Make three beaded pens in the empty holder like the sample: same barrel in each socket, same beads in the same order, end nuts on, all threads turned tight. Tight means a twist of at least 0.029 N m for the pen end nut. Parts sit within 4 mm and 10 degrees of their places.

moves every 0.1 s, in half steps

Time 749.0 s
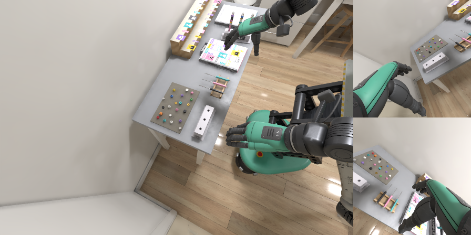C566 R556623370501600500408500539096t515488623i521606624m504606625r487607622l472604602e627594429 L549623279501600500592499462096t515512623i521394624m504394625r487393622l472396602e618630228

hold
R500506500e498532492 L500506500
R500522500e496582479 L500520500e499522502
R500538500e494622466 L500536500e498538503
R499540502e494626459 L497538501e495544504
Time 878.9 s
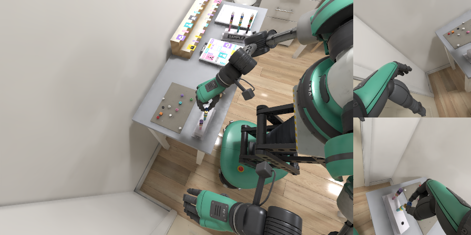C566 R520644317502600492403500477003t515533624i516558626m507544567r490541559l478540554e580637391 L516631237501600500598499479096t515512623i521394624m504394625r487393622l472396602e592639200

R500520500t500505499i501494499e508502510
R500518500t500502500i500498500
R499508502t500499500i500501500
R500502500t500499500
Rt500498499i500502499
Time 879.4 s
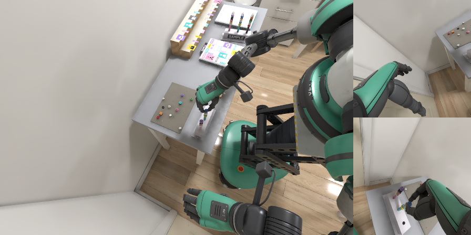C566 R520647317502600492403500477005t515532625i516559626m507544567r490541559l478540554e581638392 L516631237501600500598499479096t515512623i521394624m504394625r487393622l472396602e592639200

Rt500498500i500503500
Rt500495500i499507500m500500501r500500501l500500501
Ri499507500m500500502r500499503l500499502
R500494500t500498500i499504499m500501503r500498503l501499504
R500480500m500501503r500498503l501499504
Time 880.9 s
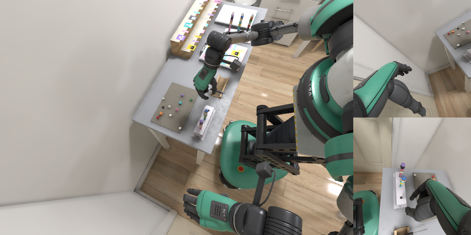C566 R526651338534594495421526444010t515530625i515564625m507544574r490540566l478539559e587634403 L516631237501600500598499479096t515512623i521394624m504394625r487393622l472396602e592639200

R513534557498472476500
R513534557500472477500
R512534554500472477500
R512536554500472477500
R512538551499474478500
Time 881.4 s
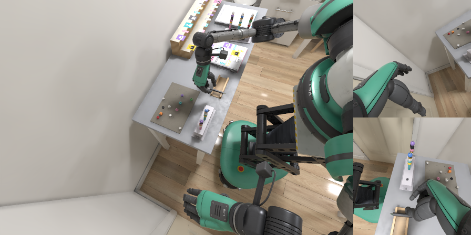C566 R530660352553584505444539427009t515530625i515564625m507544574r490540566l478539559e588632406 L516631237501600500598499479096t515512623i521394624m504394625r487393622l472396602e592639200

R510542541500480481500
R507544527500486488500
R503544511500492496500
R501536503
R501520498500500500500
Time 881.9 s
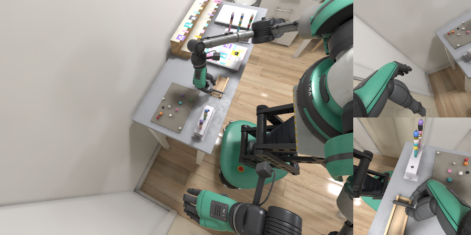C566 R532670359560579511457543421009t515530625i515564625m507544574r490540566l478539559e588633405 L516631237501600500598499479096t515512623i521394624m504394625r487393622l472396602e592639200

R500506500
hold
hold
R507508500
R514518499500498500500
R521522501
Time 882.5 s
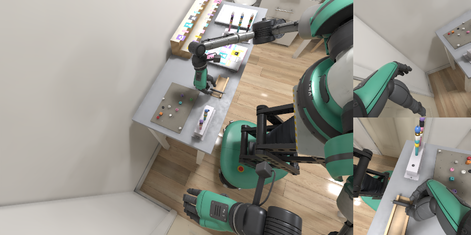C566 R533673359560579511457543421009t515530625i515564625m507544574r490540566l478539559e589633405 L515631237501600500598499479096t515512623i521394624m504394625r487393622l472396602e592639200

R518522501500498500500t500504500i500497500
R517520503t500506500i501495500
R513516501t500506500i501495500
R508508502t500506500i501494500
Rt500506500i500495500
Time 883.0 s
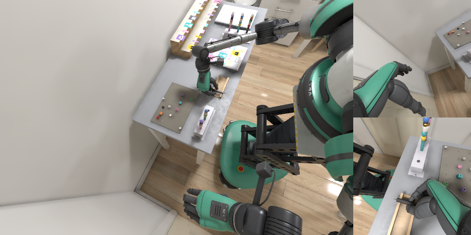C566 R537677359560579511458543420001t515536625i516559626m506544574r490540566l478539559e593635406 L516631237501600500598499479096t515512623i521394624m504394625r487393622l472396602e592639200

R500500500t500501500i500497500
Rt500505498i500495498r500500499
Rt500508497i501493497m500500497r500500497l501500497
hold
Rt501510497i502492498m500500497r500500497
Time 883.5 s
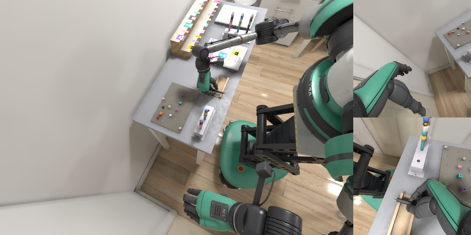C566 R537677359560579511458543420000t515537625i516557625m506544572r490540564l479539557e593635406 L516631237501600500598499479096t515512623i521394624m504394625r487393622l472396602e592639200

Ri501492498m500500497r500500497l501500498
R500498500t501510497i502491497m500500497l500500498
R500484500t501510497i501490497m500500497r500500497l500501498
R500468500m500500497r500500497l500501498
R501456498499496506500m500500497l501501498
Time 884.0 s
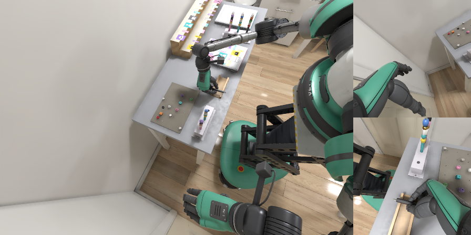C566 R537674359560579511458543420000t515537625i516557626m507544568r490540560l479540554e592634407 L516631237501600500598499479096t515512623i521394624m504394625r487393622l472396602e592639200

R501454494496490511500m500500497r500501497l500501498
R500462488493484519500
R499472483492482525500m500500497l500501498
R499480483490480529500
R499484483489478531500m500501498r500501499l500501499
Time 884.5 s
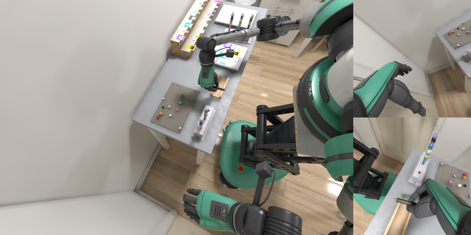C566 R536666356543589513462531413000t515537625i516557626m507544563r490541557l478541551e594633409 L516631237501600500598499479096t515512623i521394624m504394625r487393622l472396602e592639200

R500486484489478531500
R500486484490478529500
R500486484488478528500r499502499
R499486483487478530500
R499484483489478531500
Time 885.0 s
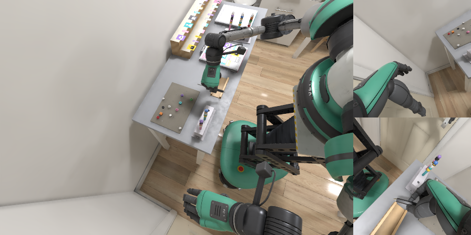C566 R535663352515598510474514404000t515537625i516557626m507545563r490543556l478542551e599633411 L516631237501600500598499479096t515512623i521394624m504394625r487393622l472396602e592639200

R500486484490478529500
R500486484490478529500
R500488484489478531500
R499486486489478531500
R498486487489478531500
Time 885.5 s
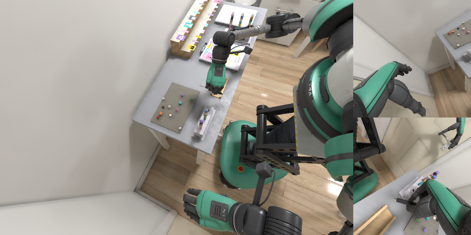C566 R533659347487599501492500400000t515537625i516557626m507545563r489543556l478542551e605634413 L516631237501600500598499479096t515512623i521394624m504394625r487393622l472396602e592639200

R499488486489478531500
R499490486489478531500
R498488485490478529500
R498488485490478529500
R498488485487478530500
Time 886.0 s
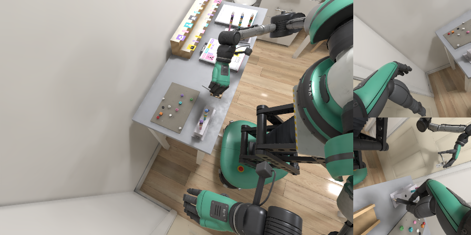C566 R532656343463592487513492401000t515537625i516557626m507545563r489543556l478542551e611634414 L516631237501600500598499479096t515512623i521394624m504394625r487393622l472396602e592639200

R498490487489478531500
R497492486489478531500
R498494485490478529500
R494496483489478531500
R493500480489478531500
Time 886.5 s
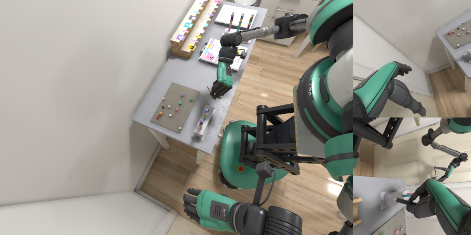C566 R530654338444577470535489407000t515537625i516557626m507545563r489543556l478542551e616636413 L516631237501600500598499479096t515512623i521394624m504394625r487393622l472396602e592639200

R493508477489478531500
R493512477489478531500
R492514474489478531500
R491516476490480529500
R492516479493482524500
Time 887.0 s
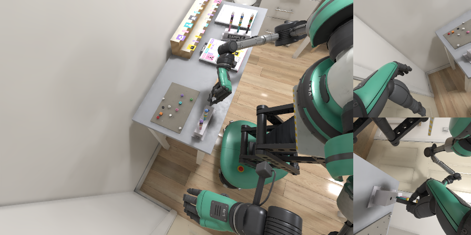C566 R528656331434557451555492417000t515537625i516557626m507545563r489543556l478542551e618642408 L516631237501600500598499479096t515512623i521394624m504394625r487393622l472396602e592639200

R493512484494486518500
R496504491496492511500
hold
hold
hold
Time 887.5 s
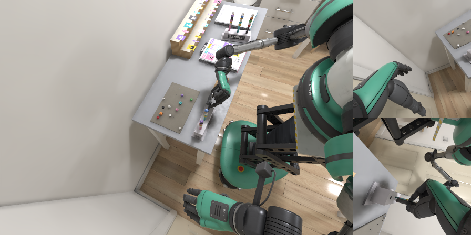C566 R527657329433549445561494421000t515537625i516557626m507545563r489543556l478542551e617644405 L516631237501600500598499479096t515512623i521394624m504394625r487393622l472396602e592639200

R500504500499500497500
R500508500
R500514500499500497500
R502518501
R502518501
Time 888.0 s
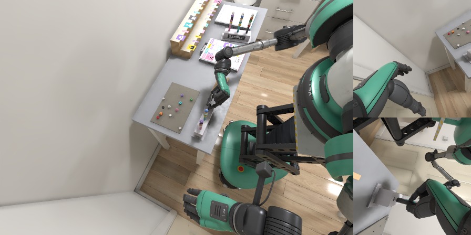C566 R527660329434550445561493421000t515537625i516557626m507545563r489543556l478542551e618644405 L516631237501600500598499479096t515512623i521394624m504394625r487393622l472396602e592639200

R500516500
R500512500
R500510500
R500508500
R500506500
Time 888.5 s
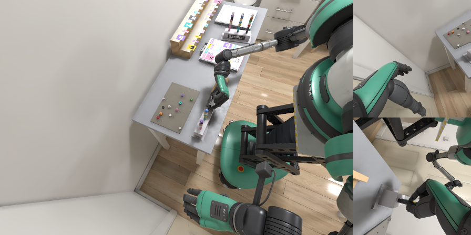C566 R527663329434550445561493421000t515537625i516557626m507545563r489543556l478542551e618645404 L516631237501600500598499479096t515512623i521394624m504394625r487393622l472396602e592639200

hold
hold
hold
R500508500
R500516500
R500524500
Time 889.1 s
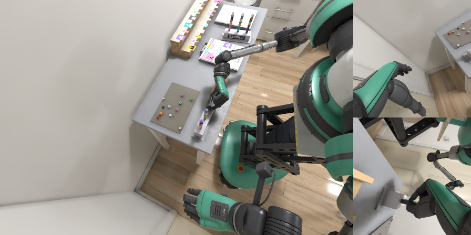C566 R527666329434550445561493421000t515537625i516557626m507545563r489543556l478542551e618645403 L516631237501600500598499479096t515512623i521394624m504394625r487393622l472396602e592639200

R500524500
R500522500
R500518500
hold
Rt501508498i502492497
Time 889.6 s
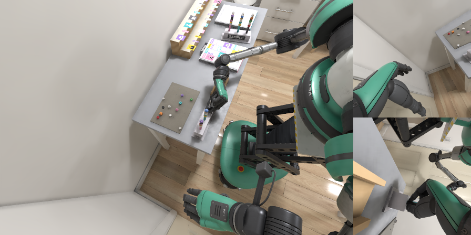C566 R527670329433550445561493421000t515537625i516557626m507545563r489543556l478542551e619646402 L516631237501600500598499479096t515512623i521394624m504394625r487393622l472396602e592639200

Rt500503499i500497499
Rt500499500i500501500
Rt500499500i499501500
Rt501498500i500502500
Rt501498500i500502500
Rt500495500i499506500m500500502r500499501l500499501
Rt500492500i499507500r500499502l500500503
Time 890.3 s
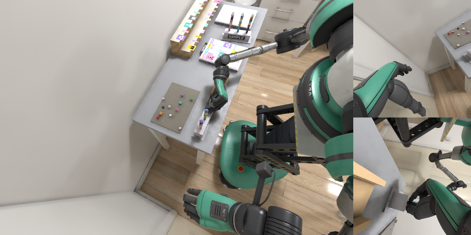C566 R527670329434550445561493421005t515533625i516561626m507545563r490543556l478542551e619646402 L516631237501600500598499479096t515512623i521394624m504394625r487393622l472396602e592639200

Rt500492499m500499507r500498506l500499504
Rt501496499m500497506r500499504l501498506
Rt500499500m500499507r501497504l501498503
Rm499500505r500499505l501499502
Rl500500502
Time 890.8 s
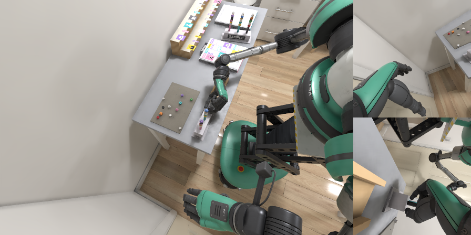C566 R527670329434550445561493421013t515527624i515567626m507543572r490539563l478540557e619646402 L516631237501600500598499479096t515512623i521394624m504394625r487393622l472396602e592639200

Rt500501500
Rm500500502
Rr500500501
hold
R500496500i500499499l501499501
R501482498
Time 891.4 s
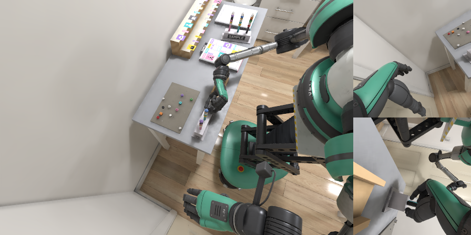C566 R527669329434550445561493421012t515528624i515566625m506543574r490540566l478539559e619646402 L516631237501600500598499479096t515512623i521394624m504394625r487393622l472396602e592639200

R502462501
R502434501
R500412500
R500396500
R500396500499500497500
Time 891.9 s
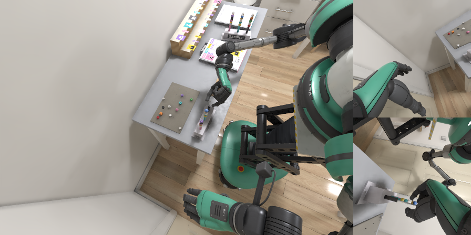C566 R527650329433551445560493421012t515528624i515566625m506543575r490540566l479539560e616643406 L516631237501600500598499479096t515512623i521394624m504394625r487393622l472396602e592639200

R492416498497508493500
R481446496493518489500
R472478497490528485500
R467500497490532482500
R465512496489532479500
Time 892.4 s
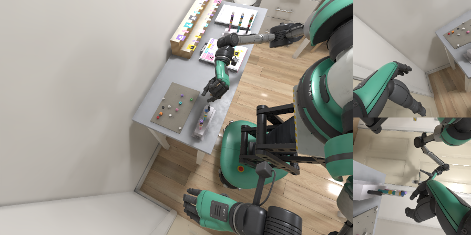C566 R521641329430556455542481411012t515528624i515566625m506543575r490540566l479539560e612642407 L516631237501600500598499479096t515512623i521394624m504394625r487393622l472396602e592639200

R465514496489532479500
R464514497489532479500
R464514497491532480500
R465512496491532480500
R465512496491534480500
